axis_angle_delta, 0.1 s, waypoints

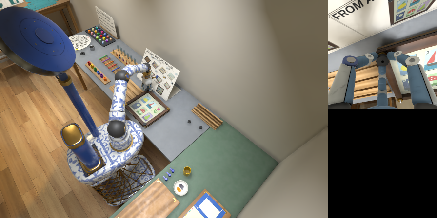R 508 384 876, -1 0 -100, -68 -73 1, 24, tips 0 -20 146, 17 10 146, -18 10 146. Base. Camera -55 -665 2186, 34 48 -81, 82 -57 0

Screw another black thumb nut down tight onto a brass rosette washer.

position: 0.0 0.0 -0.1; rotation: 0.00 0.00 1.00 23.1; gripper: 2.9; thumb: 0.0 -0.2 0.0; index: 0.2 0.2 0.0; middle: -0.3 0.1 0.0
base: -0.1 0.0 0.0
